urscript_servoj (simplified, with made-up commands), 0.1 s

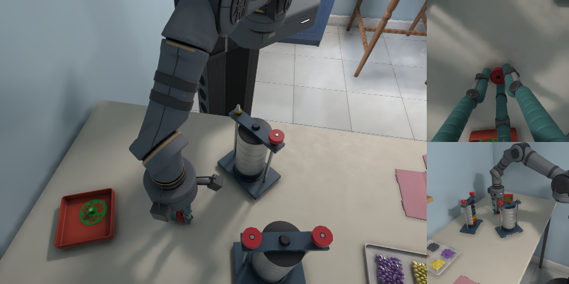R joints 37 24 62 76 -13 50 4, 411 -486 16, 0 0 -100, 97 22 0, 29. Torso joints 797. Base. Camera 668 -539 657, -50 30 -81, 54 84 -2
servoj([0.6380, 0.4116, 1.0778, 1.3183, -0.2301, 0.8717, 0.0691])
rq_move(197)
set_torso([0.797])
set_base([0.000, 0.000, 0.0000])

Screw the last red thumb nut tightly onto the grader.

servoj([0.6394, 0.4099, 1.0668, 1.3262, -0.2312, 0.8751, 0.0510])
rq_move(215)
set_base([0.000, 0.000, -0.0001])
